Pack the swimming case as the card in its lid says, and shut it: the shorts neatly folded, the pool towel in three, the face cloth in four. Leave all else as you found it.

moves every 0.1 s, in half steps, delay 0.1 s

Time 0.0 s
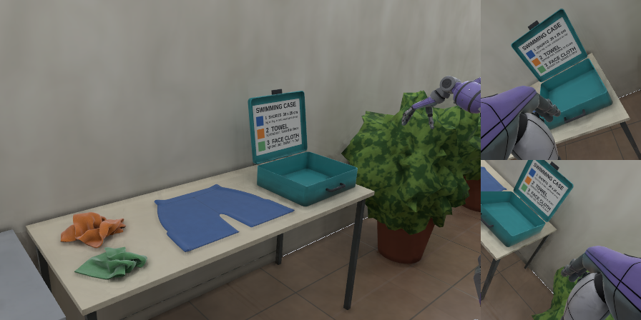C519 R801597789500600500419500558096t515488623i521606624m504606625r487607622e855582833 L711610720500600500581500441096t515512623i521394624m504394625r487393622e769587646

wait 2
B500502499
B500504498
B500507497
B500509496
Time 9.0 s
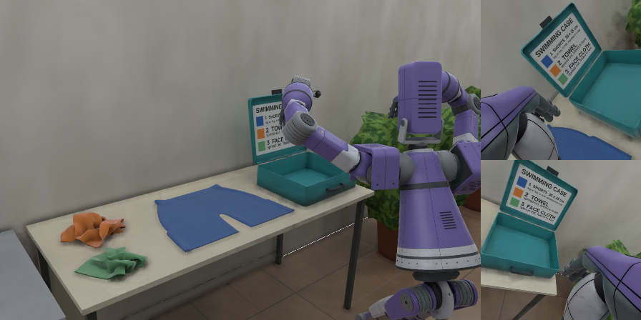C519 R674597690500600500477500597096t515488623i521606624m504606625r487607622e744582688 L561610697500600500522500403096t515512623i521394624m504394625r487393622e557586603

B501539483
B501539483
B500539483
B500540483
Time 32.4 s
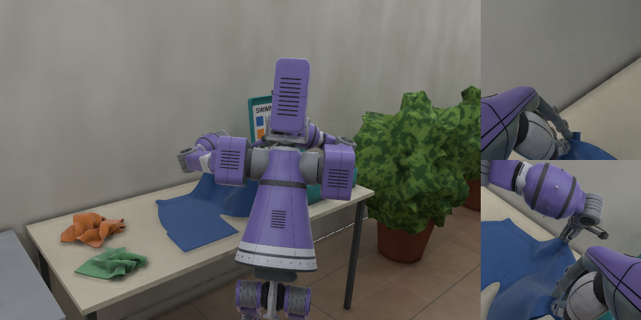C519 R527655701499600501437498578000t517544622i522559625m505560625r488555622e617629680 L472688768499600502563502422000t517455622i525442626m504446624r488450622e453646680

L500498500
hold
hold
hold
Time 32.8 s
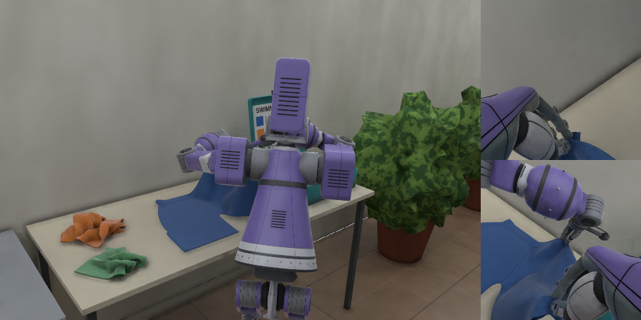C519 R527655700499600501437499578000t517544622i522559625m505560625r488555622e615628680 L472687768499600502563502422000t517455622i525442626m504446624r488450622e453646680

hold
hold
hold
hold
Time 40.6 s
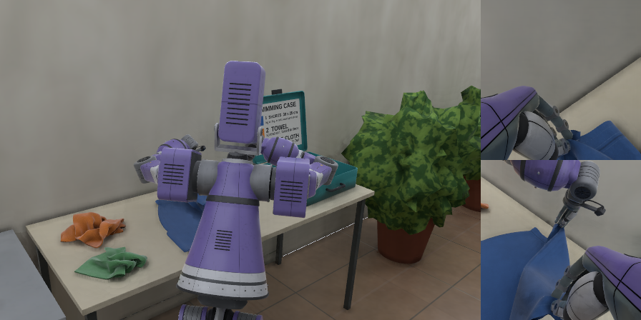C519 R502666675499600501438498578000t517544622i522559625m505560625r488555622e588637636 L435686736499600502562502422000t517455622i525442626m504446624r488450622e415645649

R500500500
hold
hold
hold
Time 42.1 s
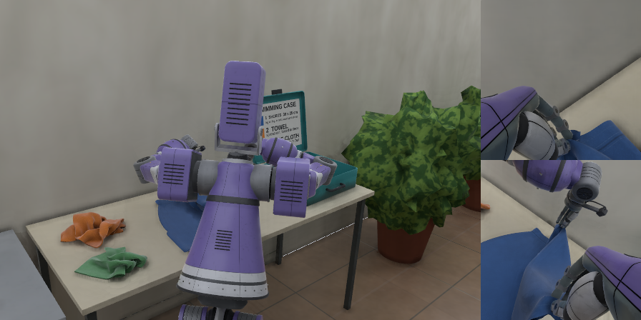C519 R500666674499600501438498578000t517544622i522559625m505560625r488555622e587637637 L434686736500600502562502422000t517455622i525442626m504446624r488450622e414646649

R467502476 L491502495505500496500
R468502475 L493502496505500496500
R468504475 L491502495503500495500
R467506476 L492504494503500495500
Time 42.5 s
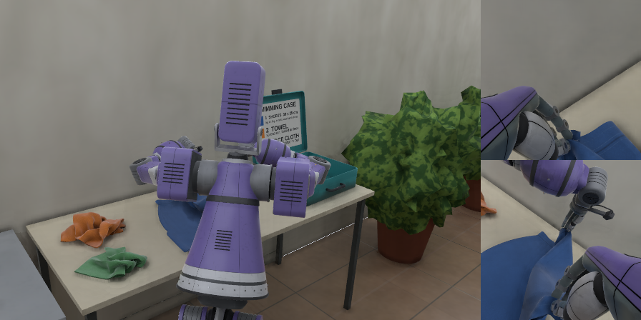C519 R493667668499600501438498578000t517544622i522559625m505560625r488555622e582638639 L433687735503600505562502422000t517455622i525442626m504446624r488450622e411646646

R467508476 L490506493503498495500
R467510476 L489506495505498496500
R467514476 L490508493505500494500
R468518475 L488510492505500494500
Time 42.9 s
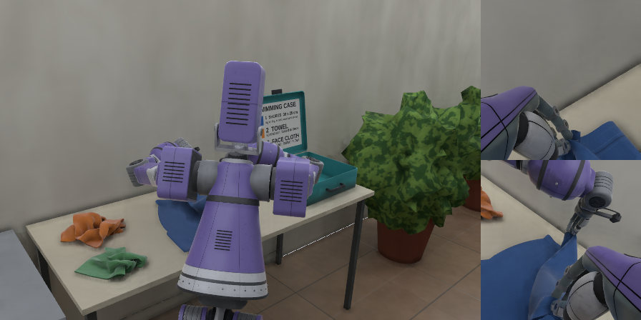C519 R485669663499600501438498578000t517544622i522559625m505560625r488555622e576639641 L431688734507599508563502422000t517455622i525443626m504446624r488450622e408647644

R470522476 L487512491505500494500
R469522477 L487512491505500494500
R469524477 L486512493505500494500
R471528478e473510504 L486514493504500493500
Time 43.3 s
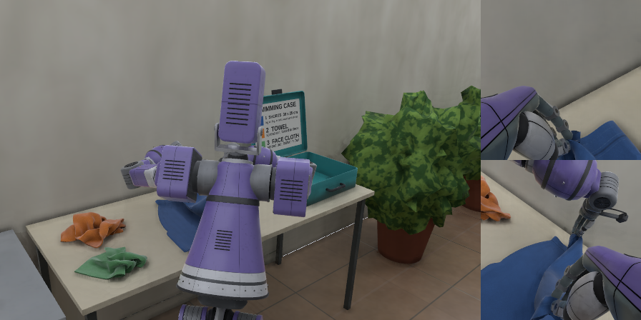C519 R479673658499600501438498578000t517544622i522559625m505560625r488555622e570642643 L428691732511599512563502423000t517455622i525443626m504446624r488450622e404648639

R472530476 L487516491504500493500
R472530479 L488516492505500496500
R474532480 L488516492505500496500
R474534480 L488518492505500494500
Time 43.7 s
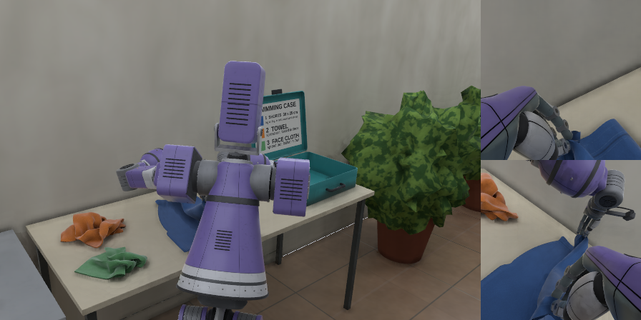C519 R473680654499600501438499578000t517544622i522559625m505560625r488555622e564645643 L426694730516598515563502423000t517455622i525443626m504446624r488450622e401649636

R474534480 L488518494505500494500
R474534480 L489516495505500494500
R478532482 L490516493505500494500
R479534480 L490518493505500494500
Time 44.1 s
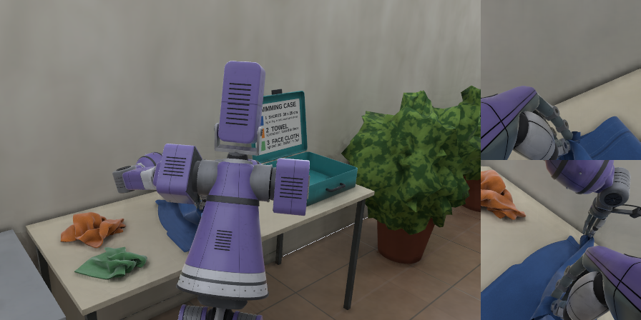C519 R467687650499600501438499578000t517544622i522558625m505560625r488555622e558650643 L423698729520596519563502423000t517455622i525443626m504446624r488450622e398650632

R478534482 L490520493504500493500
R480532483 L490518493504500493500
R481532484 L490518493505500494500
R483532485 L492518494505500494500
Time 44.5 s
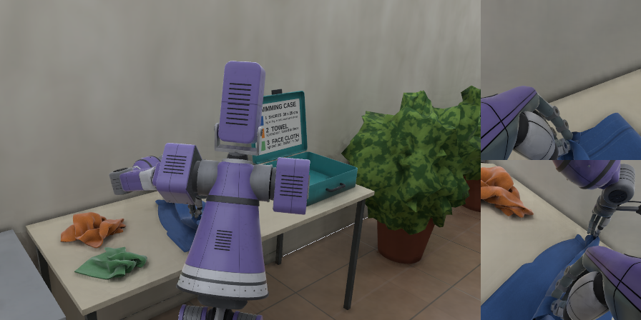C519 R463695646499600501438499578000t517544622i522558625m505560625r488555622e553654641 L422702728525594522563501423000t517455622i525443626m504446624r488450622e395650629

R482534486e483542480 L491518495505500494500
R484532487e485554472 L491520495505500494500
R485532486e486554470 L493520496505500496500
R487534486e486552470 L494520495505500496500
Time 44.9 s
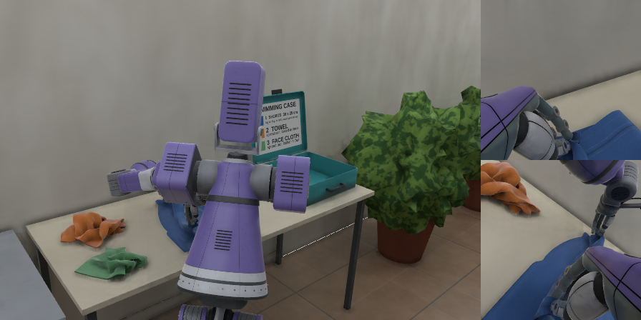C519 R459702643499600501438499578000t517544622i522558625m505560625r488555622e550662638 L420706727529592526563502423000t517455622i525443626m504446624r488450622e394651626

R488532489e488546471 L494518495505500494500
R492518494e492526480 L496510495
hold
L500502500
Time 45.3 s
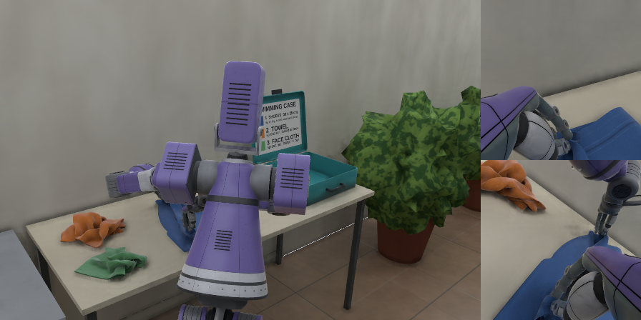C519 R457707641499600501438499578000t517544622i522558625m505560625r488555622e547671632 L419708726532591528563502423000t517455622i525443626m504446624r488450622e393651624

hold
hold
hold
R498498499509496491500e486506497 L498498499505500494500
R497498496517494484500e471512490 L498498499511500488500
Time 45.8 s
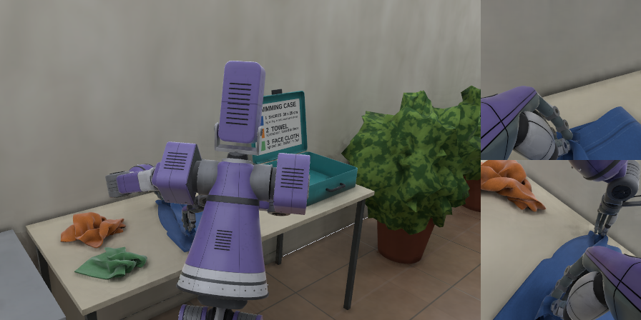C519 R457707641499600501438499578000t517544622i522558625m505560625r488555622e547671632 L419709726532591528563502423000t517455622i525443626m504446624r488450622e393651624

R495498493521494481500e466514487 L496498498513500484500
R496498495522492480500e466510487 L496498498514500482500
R497498496522492480500e467512485 L496498498514500482500
R497498496519492481500e470512484 L496498498513500484500
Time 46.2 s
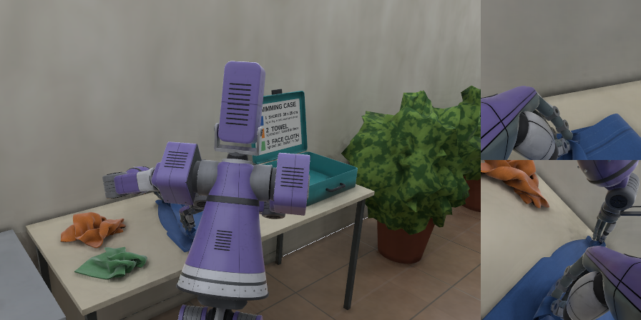C519 R457706641512598515434496575000t517544622i522558625m505560625r488555622e541674629 L419708726541584536564502423000t516455622i525443626m504446624r488450622e390651620

R496500495519494481500e471512483 L496500498513500484500
R496500495522494480500e471510483 L496498498513500484500
R496498494522492480500e473510482 L496500498513500484500
R498500495522492480500e475512483 L498500499513500484500
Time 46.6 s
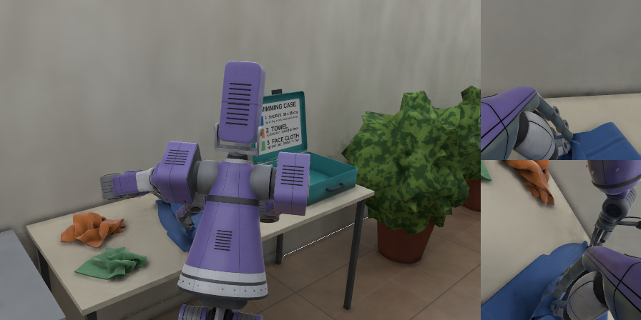C519 R456706640524592531429495571000t517544622i522559625m505560625r488555622e534676626 L419707726551575543564501423000t516455622i525443626m504446624r488450622e389651617

R497500496522492480500e478510482 L498500499514500482500
R497500496522492480500e478510482 L498500499514500482500
R497500496521492481500e481510481 L497498501514500485500
R498502495519494481500e482512482 L498500499513500484500
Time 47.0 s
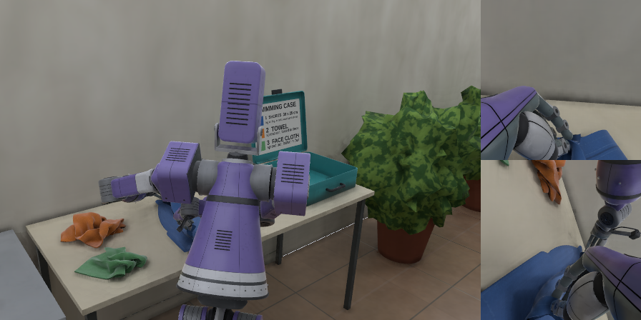C519 R456705640535581546424495565000t517544622i522559625m505560625r488555622e529679622 L418707726559563550564501423000t516455622i525443626m504446624r488450622e389654614

R498500495520494479500e483510480 L498500499513500484500
R497500496522492480500e485512481 L498500499513500484500
R499500497522492480500e489512481 L498500499514500482500
R499500497521492481500e491512482 L498500499513500484500
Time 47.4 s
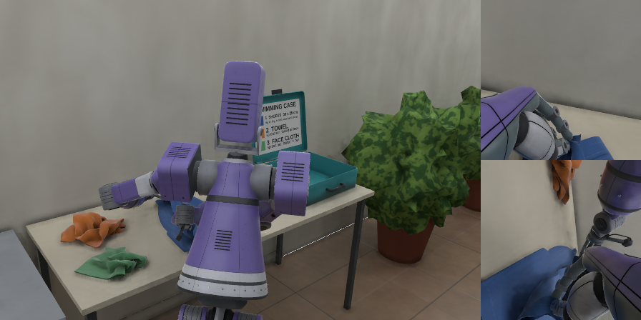C519 R456705640544567560421497561000t517544622i522559625m505560625r488555622e526681618 L418706726566551555564501423000t516455622i525443626m504446624r488450622e390659611

R499500497 L498498499509500491500
R499502497504498497500
R500500500501500498500 L499500502
hold
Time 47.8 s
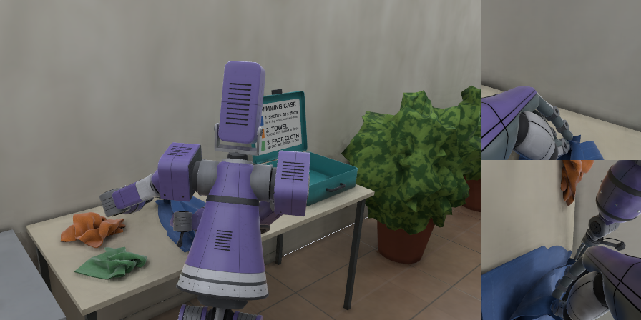C519 R456705639546558567418499558000t517544622i522559625m505560625r488555622e525683615 L418706726570542558564501423000t516455622i525443626m504446624r488450622e392664609

hold
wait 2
R497504496497500501500 L499502497
R492508494496500503500e500514482 L496506495
R491510491495500504500e499518475 L494506495
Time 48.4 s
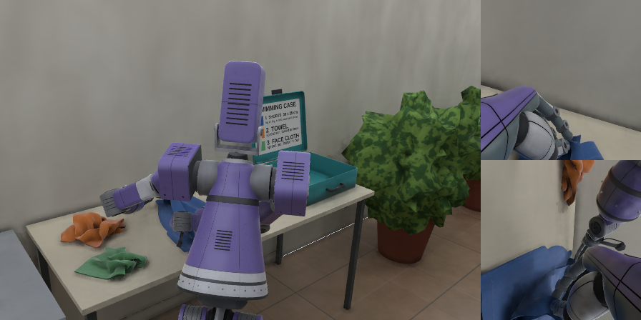C519 R456705639547558567418499558000t517544622i522559625m505560625r488555622e524683615 L418706726570542558564501423000t516455622i525443626m504446624r488450622e392664609

R491510491495500504500e498516477 L493506496
R491510491495500504500e497514480 L493506496
R491510491496500503500e497514480 L494508495
R491510491496500503500e498512479 L494506495
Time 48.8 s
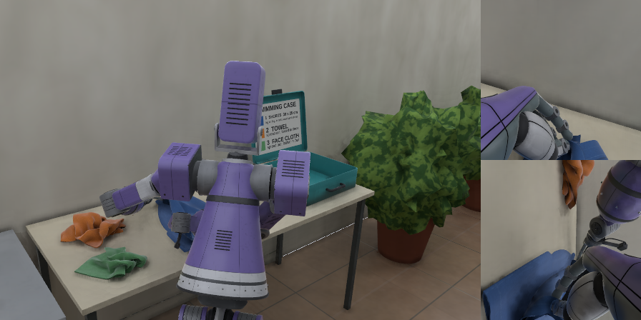C519 R454707637545561565419499558000t517544622i522559625m505560625r488555622e524686610 L417707725570542558564501423000t516455622i525443626m504446624r488450622e392664608

R491508491495500504500e498512479 L493506496
R493508492495500504500e499512479 L493506496
R492510494496498503500e498512479 L494506495
R490510493496498503500e498510479 L494506495
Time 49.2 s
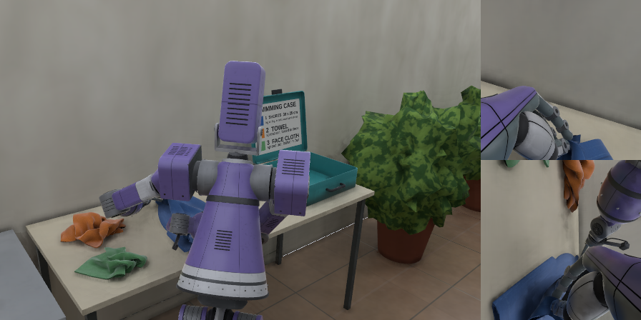C519 R452709635544565563419499558000t517544622i522559625m505560625r488555622e523689606 L415709724570542558564501423000t516455622i525443626m504446624r488450622e391664608

R491508491496500503500e497510480 L495506497
R496504495496500503500
R498502499 L498500499
hold
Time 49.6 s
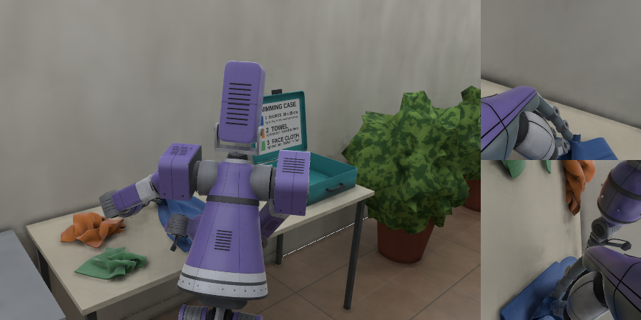C519 R451711634542567561418499558000t517544622i522559625m505560625r488555622e523691602 L414710723570542558564501423000t516455622i525443626m504446624r488450622e391664607

hold
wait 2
R501498498t501521490i498484494m500492497 L499500502t503476488i495518492
R503498495t501518492i498485495m500493498e501508485 L496500503t501485493i495513494m501504498r500497500
R503500495t500512495i498489496m500495498r500501500e502512479 L495500504t499502500i496503498m500497500r500493500
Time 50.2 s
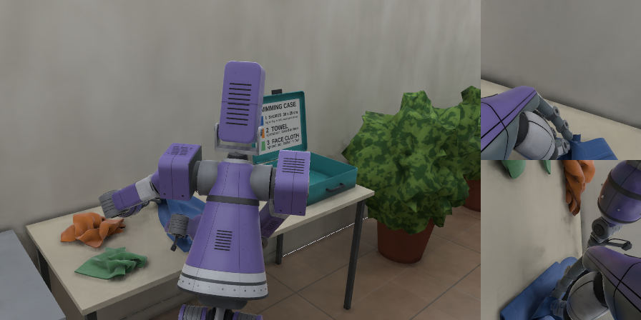C519 R451711634542567561418499558000t517544622i522559625m505560625r488555622e523691602 L414710723570542558564501423000t516455622i525443626m504446624r488450622e391664607

R503500495t499499499i499497498m500498499r500504500e501510480 L495500504t499509502i497500500m500496501r500493500
R503500495t498488502i499504500m499503500r500508500e502508483 L496500503t500516503i498494500m500491501r500490500
R505500496t498490502i500502500m499501500r500505500e502508483 L495500502t501511502i498497500m500496501r500496500
R505500496t499485502i500509501m500507501r500508500e502508483 L494500504t500511501i499493500m500493501r500492500
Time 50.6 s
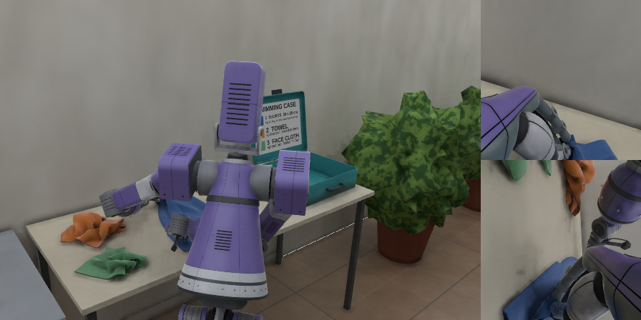C519 R451711633542567561418499558004t516540622i521558625m504560625r488558622e523693598 L413710724570542558564501423006t515463624i522442626m504442625r488442622e391664608

R503500495t500494501i500503501m500502501r500503500e500508482 L495500504t500501500i500499500m500499500r500498500
R503500495t500492500i500507500m500507500r500507500e500506482 L495500504t500505500i500494500m500494500r500493500
R503500495t500499500i500501500m500501500r500502500e501506480 L495500504t500500499i500499500m500499500r500498500
R504498497t500494500i500506500m500507500r500507500e501506480 L495500504t500506500i500493500m500494500r500493500
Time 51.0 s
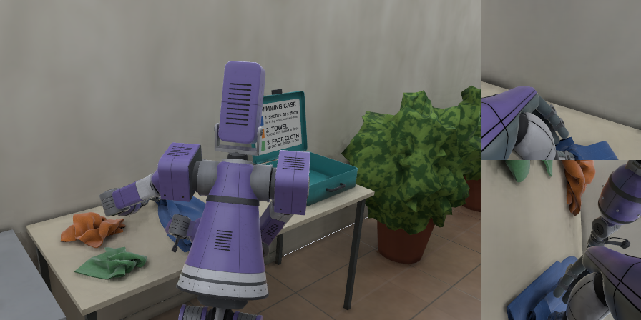C519 R452711632542567561418499558022t515528625i521565626m504565626r488565622e524695594 L412710724570542558564501423019t515471625i521436625m504436626r488436622e391663609

R504500497t500499500i500502500m500501500r500501500e500508482 L496500503t500501500i500499500m500499500r500499500
R503500495t500494500i500507500m500507500r500506500e500506482 L495500502t500506500i500494500m500494500r500494500
R503500495t500499500i500501500m500501500r500501500e500506482 L494500504t500501500i500499500m500498500r500499500
R502498496t500493500i500506500m500506500r500507500e500506482 L495500504t500506500i500493500m500493500r500494500
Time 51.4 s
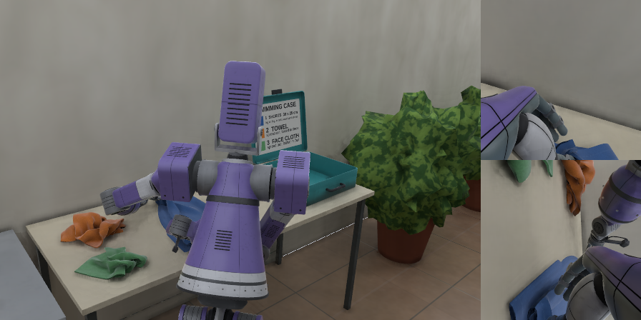C519 R453711631542567561418499558030t515524624i521570626m504569625r488570622e524696590 L411710725570542558564501423028t515475625i521432625m504432626r488431622e391663610

R503500495t500498500i500501500m500501500r500502500e500506482 L496500503t500501500i500499500m500499500r500499500
R503496495t500493500i500507500m500507500r500507500e499502488 L493496501t500506500i500494500m500494500r500494500
R501494494t500493500i500507500m500507500r500506500e499500497 L491496500t501508500i500493500m500493500r500492500
Re497496514 L496498500
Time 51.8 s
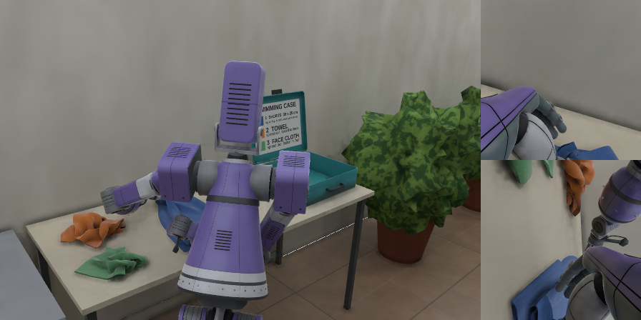C519 R453710630542567561418499558040t515519624i521574626m504574626r488575622e524697587 L410709726570542558564501423037t514479625i521427626m504427626r488427622e391662611

Re500492531
Rt501500500i500500499m500500499e500488536 L498498499t500500499i500500499m500500499r500501500
R498492499496500503500t500499500i500501500m500501500r500501500 L494492495495500504500t500502500i500498500m500498500r500499500
R496482495490500506500t500499500 L488484489493500510500t500501500i500499500m500499500
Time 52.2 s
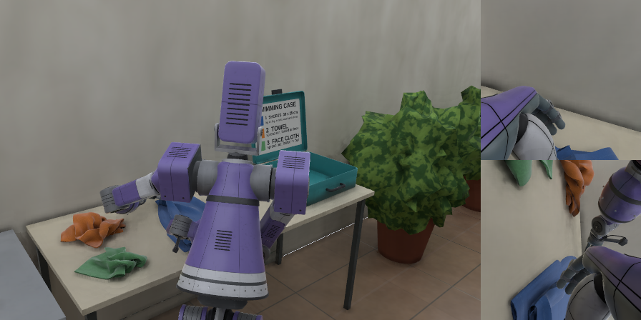C519 R453710629542567561418499558052t515513624i521580625m504580625r488581622e525696592 L409709726570542558564501423050t515486624i521421625m504420625r488419622e391661611

R493474492486500509500t500498500i500502500m500502500r500502500 L480476485492500512500t500503500i500497500m500497500r500497499
R492472494486500509500 L478474482490500511500t500501500m500499500
R492470498488500510500t500498500i500502500m500502500r500502500e486490513 L480472483489500512500t500502500i500498500m500498500r500498500
R494468499488500510500e488488519 L483470485489500512500
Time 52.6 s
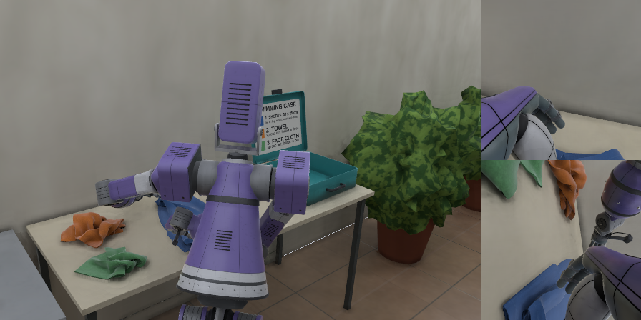C519 R452705628538574555418499558055t515512624i521582625m504582625r488582622e523695592 L405705723566551555564501423055t515488624i521418625m504418625r488418621e386652609

R501464507484498510500e491494504 L491466486487500516500i500499500
R507460517481496511500t500499500i500501500m500501500r500501500e495498497 L499462488485500520500t500501500i500499500m500499500r500499500
R510458525478494513500t500499500r500501500e499494515 L502460487483500520500t500501500m500499500
R511458531478492513500m500501500e504488536 L505462487481500519500t500501500i500499500
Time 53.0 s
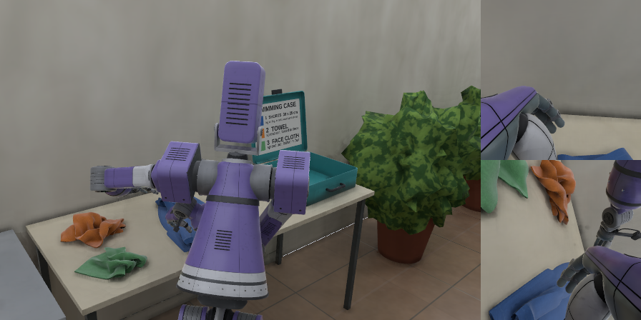C519 R451698629531583547418499557057t515511624i521583625m504583625r488583622e521694593 L403698720559563550564502423057t515489624i521417625m504417625r488416622e382639609

R515458532478492513500t500499500r500501500e506484546 L508464488480502521500t500501500i500499500m500499500
R515458532478494511500t500499500i500501500m500501500r500501500e506482546 L510462489482502522500t500501500i500499500m500499500r500499500
R515456532478494511500r500501500e506478546 L510460489483502520500t500501500
R515456532478492513500t500499500i500501500m500501500r500501500e508476547 L512460490483502520500t500501500i500499500m500499500
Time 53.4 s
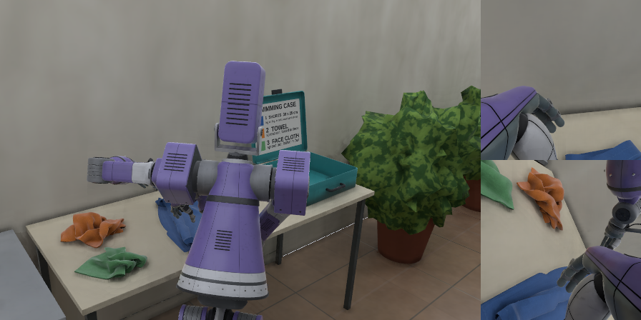C519 R454689635521592533415500552059t515510624i521584625m504584625r488584622e522690602 L404691717548577541564501423059t515490624i521416625m504416625r488415622e381631608

R515458532478492513500t500499500r500501500e508476545 L511460492481502519500t500501500
R515460532478494513500t500499500i500501500m500501500r500501500e508476542 L511462492480500521500t500501500i500499500m500499500r500499500
R513460531478494513500t500499500e508474542 L511460492482500522500t500501500
R513460531478494511500e509472540 L510464494483502520500
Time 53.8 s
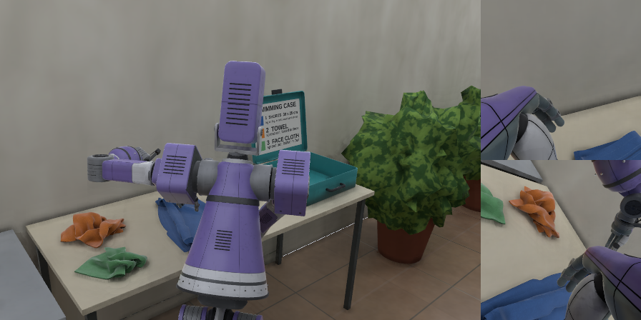C519 R456680641510598518412500547061t515509625i521585625m504585625r488585622e524685611 L405682714536589529563500422061t515491624i521415625m504415625r488415622e381630609

R509472522485496508500e506480528 L505474496488502514500
R504488509494498504500 L503490499
hold
hold
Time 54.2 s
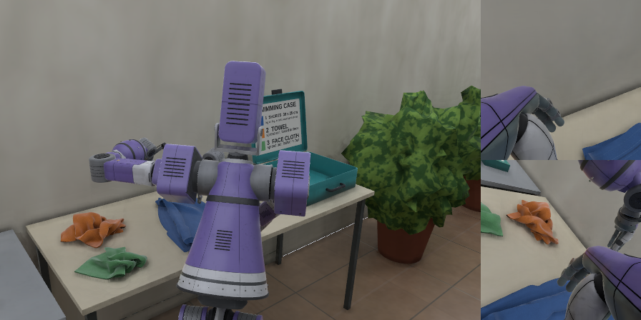C519 R458675645504600507410500544062t515509625i521585625m504585625r488586622e525681617 L406678713526594521562500422061t515492624i521415625m504415625r488414622e382631612

R495512504500508500500t500498500i500502500m500502500r500502500e512500504 L513510497498502504500t500501500i500498500m500498500r500499500
R495524511499518502500t500497500i500503500m500503500r500503500e522500509 L525520495496506507500t500503500i500497500m500497500r500498500
R495528513499522502500t500496500i500504500m500504500r500504500e525500513 L530524495495508509500t500504500i500496500m500496500r500496500
R495526511498522504500e523498512 L530524495495508509500t500503500i500498500m500498500r500498500
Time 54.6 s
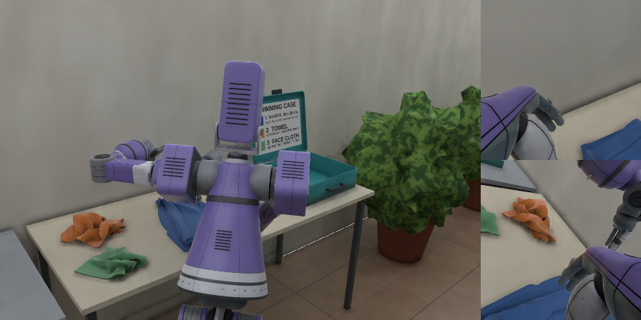C519 R457677646504600507413500550065t515507625i521587625m504587625r488587622e527681618 L409679712524595520561501421064t515492624i521413625m504413625r488413622e383632613

R494526512498522504500t500496500i500504500m500504500r500504500e522496514 L530524493495508509500t500504500i500496500m500496500r500496500
R494526512499520502500e520494513 L530522493495508509500i500498500m500498500
R495528511499520502500t500496500i500504500m500504500r500504500e518494514 L530524495494508508500t500505500i500496500m500495500r500495500
R495526511498522504500t500497500e516494513 L531524496494508508500t500502500i500498500m500498500r500498500
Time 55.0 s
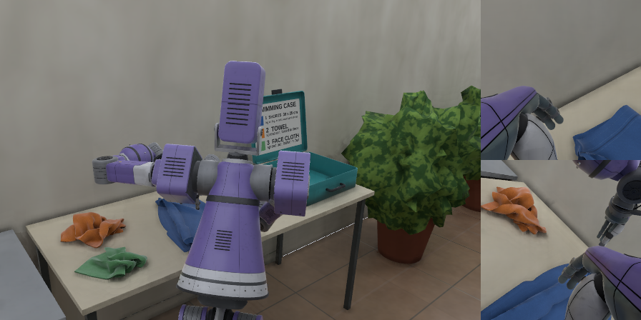C519 R456683649503600505422499563073t515503625i521591626m504591625r488592622e532680621 L415685711519597515556502417072t515497624i521409625m504410625r488409622e384634616

R495526513498522504500t500496500i500504500m500504500r500504500e514492512 L532524494495508511500t500504500i500496500m500495500r500496500
R494526512499520502500t500497500e512490513 L530522495495508511500m500497500
R495526511499520502500t500496500i500504500m500504500r500504500e509490514 L530524495495508509500t500505500i500495500m500496500r500495500e509508518
R495526511498520504500e507490513 L530524495495508509500t500503500i500497500r500497500
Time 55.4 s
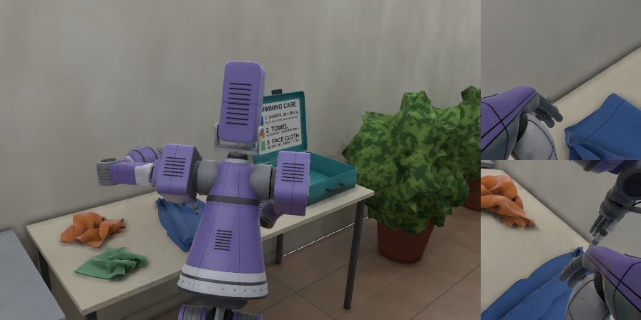C519 R455689651502600504433499574082t515499625i521595626m504595625r487596622e535678624 L422690710513599510551502414081t515501624i521406625m504405625r487405622e387638620

R495526511498522504500t500496500i500503500m500504500r500504500e507488513 L532522494495508509500t500504500i500496500m500496500r500496500
R495526511499522502500i500503500e503486511 L530524493494508508500
R494526512499520502500t500496500i500503500m500504500r500504500e501486512 L530524495495508509500t500504500i500496500m500496500r500496500
R494526512498520504500i499503500e501486512 L530524495495508509500
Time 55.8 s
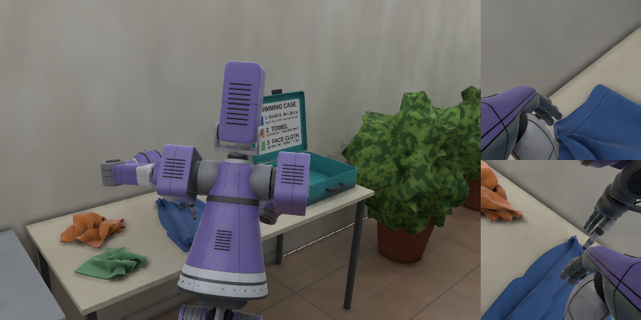C519 R454694654501600503446498584090t514494625i522600626m504599625r487600622e536676626 L428695708507600506545502411090t515506624i521401625m504401625r487400622e389640623

R495528509498522504500t501497500i499503500m501504500r500504500e499486511 L528526494495510509500t500503500i500497500m500496500r500496500
R496528507499520502500e499486511 L525526495495508509500i500498500
R497532505499512502500t500498500i500501500e503488513 L515530497497504505500t500502500m501497500r500497500
R497534505t500498499i500502499m500502500r500502500e508488511 L510534498t500502500i500498500m501498500
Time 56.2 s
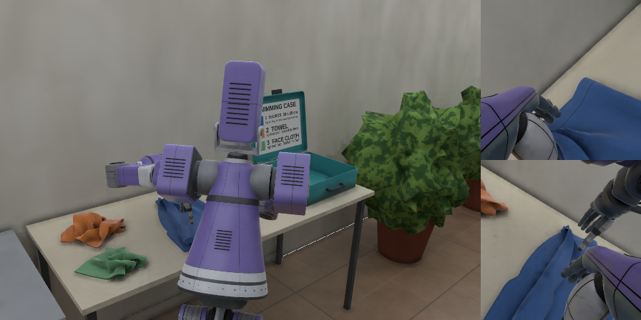C519 R452700656500600502460498591096t515491624i521603625m504603625r487604622e536673629 L433700707500600502540502408096t515509624i521397625m503397625r487396622e392643627

R499536502500500500500e509498505 L504536500m500498500
R500538500t500498500i500503499m500502500r500502500e506506496 L503538499t500501500r500499500
R500540500t500499500 L500540500t500502500i500499500m500498500r500499500
R500534500 L500536500500500500500m500499500
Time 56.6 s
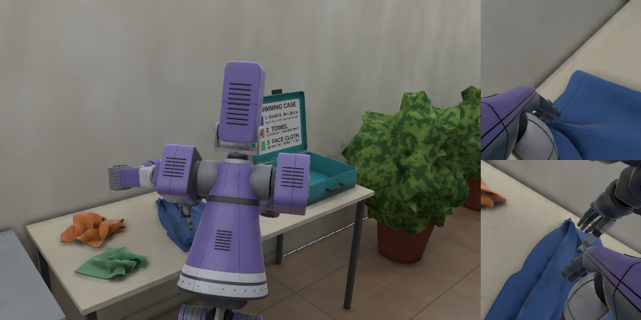C519 R452708656499600501461499592096t515489623i521605624m504605625r487606622e537672630 L435708707499600502539502408096t515511623i521396625m504395626r487394622e394647628

R500522500 L498524499
R500508500
L500500500
hold
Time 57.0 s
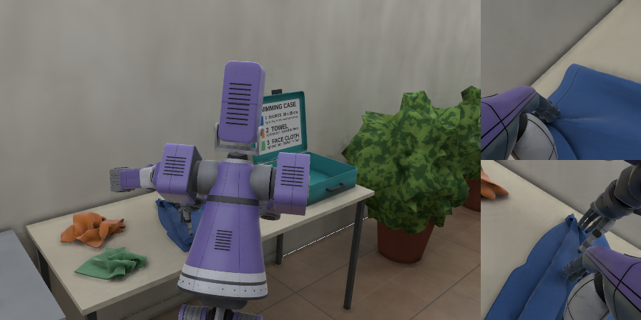C519 R452713657499600501461499592096t515488623i521606624m504606625r487607622e537674628 L435713707500600502539502408096t515512623i521395624m504394626r487393622e394649628

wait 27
R500506500 L500506500
R500512500 L502512501
R500514500 L502514501
R500514500 L502512501
